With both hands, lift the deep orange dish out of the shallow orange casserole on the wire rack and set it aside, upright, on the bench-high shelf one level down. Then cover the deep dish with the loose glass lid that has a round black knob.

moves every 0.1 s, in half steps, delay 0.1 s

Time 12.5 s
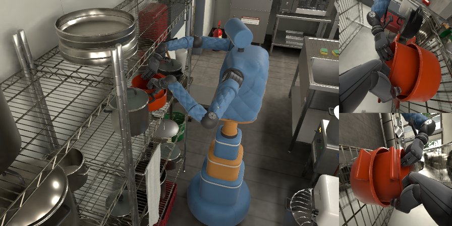C538 R458745661438578493501492400000t517538623i524551624m506558625r486566621e544715737 L468745616446584504524520405000t516466623i524452623m506448624r487460561e548735540

R508436501 L508436501
R510422501 L510422499r500499497
R510420501e505452476 L510420501
R506426503e509448475 L506426501
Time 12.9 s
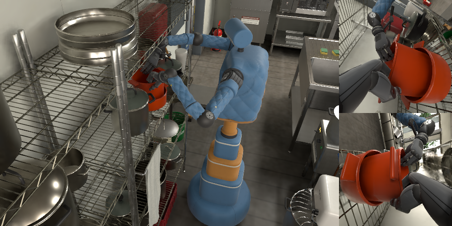C538 R458733660438578493501492400000t517538623i524551624m506558625r486566621e545710735 L468732616446584505523521405000t516466623i523453623m506448624r487459558e544735542

R504436503e508462473 L504436503t505474490m500514492r500499499
R506452503e503480476 L506450503
R508468503e502490484 L506466503
R508482503e502494488
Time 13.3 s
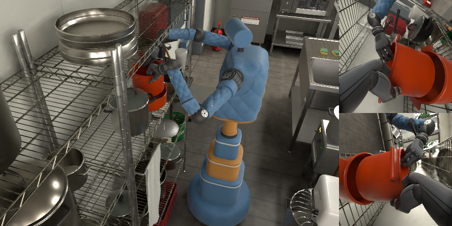C538 R458722661438578493501492400000t517538623i524551624m506558625r486566621e546701731 L468721616446584505523521405000t516466623i524453623m506448624r487458557e537734547

Rm500488494 L506490501
hold
hold
R510486501 L508486501
R514478498 L514478498
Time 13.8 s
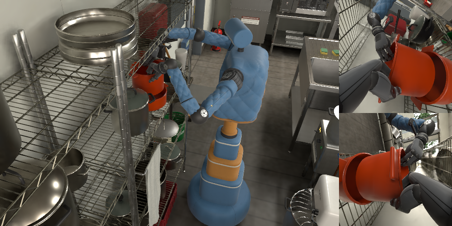C538 R458721660438578493501492400000t517538623i524551624m506558625r486566621e547700731 L468721616446584505523521405000t516466623i524453623m506448625r487458557e536734547

R529472492500504502500 L528472490500502502500
R547472482500506502500 L541472481
R564474476500508500500 L552476473500504500500
R572480471498508500500e515462522 L561482466502506500500e573460449
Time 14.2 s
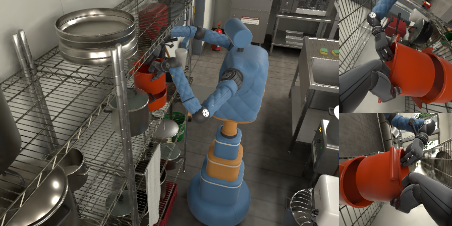C538 R463717658437577494499492400000t517538623i524551624m506558625r486566621e548697734 L472717613445583505522521405000t516466623i524453623m506448625r487458557e539731545

R564488474498506500500e514464514 L556486473500506500500e566468458
R549492482500506500500e511474506 L545490482e521514491
R538494489e508482501 L532496486500502500500e491550509
R532496488498504500500e508482499 L528498486502502500500e486556514
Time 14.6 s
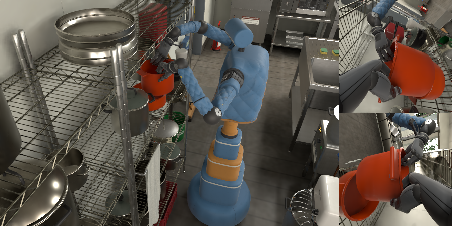C538 R476715652437577497495492400000t517538623i524551624m506558625r486566621e551689738 L483715607445583508518521404000t516466623i523453623m506448625r487458557e550727538

R534494486e510480497 L530494484500502500500e490544513
R549492480500504500500e513472496 L543492478500502500500e493542509
R572496471500506500500t505525489i499489495r500495499e519462492 L565496468500504500500t506474489m500515490r500499499e498552514
R588500461500506500500e515470490 L580502458500504500500
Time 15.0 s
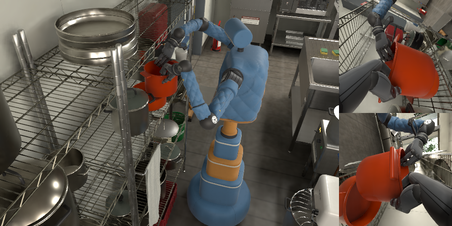C538 R483715649437578498493492401000t517538623i524551624m506558625r486566621e554684739 L489715603445583510516522404000t516466623i524453623m506448625r487458557e548739541

R590508458500506500500e510480485 L583508455498502498500
R584514459e511478479 L581514456499502496500e524546505
R580526460498504498500e512478473 L578524458e545542496
R574540463499502496500e499496474 L574536459e559548494
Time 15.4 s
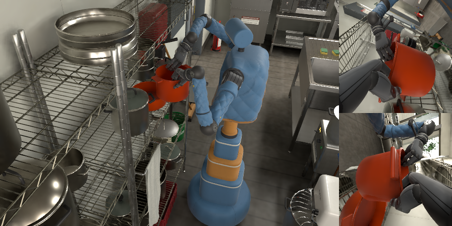C538 R501718639437577500490492401000t517538623i524551624m506558625r486565621e557678736 L506718593446583511513522403000t517466623i524453623m506448624r486457556e550751544

R559556468499500496500e481528477 L563554464499496496500e568560501
R540570473498498498500e468552482 L546570472e582566507
R519584482498496498500e459576486 L527580481498494498500e595566513
R506588487498496498500e455598492 L516584486498492498500e605558516
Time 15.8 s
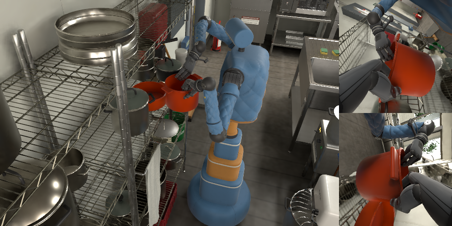C538 R513731631438579499491492401000t517538623i524551624m506558625r486565621e554682732 L518731585447584510514521403000t517466623i524453623m506448624r486457556e565765545

R502588486498496500500e457616492 L512586487498492498500e612548519
R500588484500494502500e467616490 L512586483500492500500e611544531
R498588482500492502500e478620487 L515586482500490502500e592550549
R497586479500492502500e486626484 L513586482500490502500e572554562
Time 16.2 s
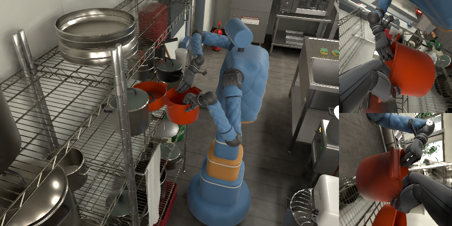C538 R513752627439579496496492400000t517538623i524551624m506558625r486565621e545705730 L520751582447585507520520404000t517466623i524453623m506448624r486457556e588776550

R494582481500492502500e496620483 L511584481500490502500e560550567
R494574481500492502500e505600480 L508576483500490502500
R496562483499494504500e509580481 L510562485500490502500
R498544488499496504500e510562485 L510544489502492502500
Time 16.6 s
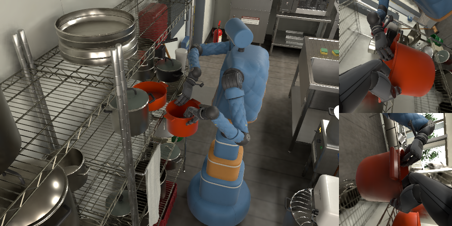C538 R511771622438578491503492400000t517538623i524551624m506558625r486565621e544730727 L522771577446584503526521406000t517466623i524453623m506448624r486457556e603787564

R499524494500496502500e510544489 L507526495
R500510498e507528493 L504512499t506475490m500516490
Rt505525489m500487494r500495498e503510496 L504502501500498500500
hold
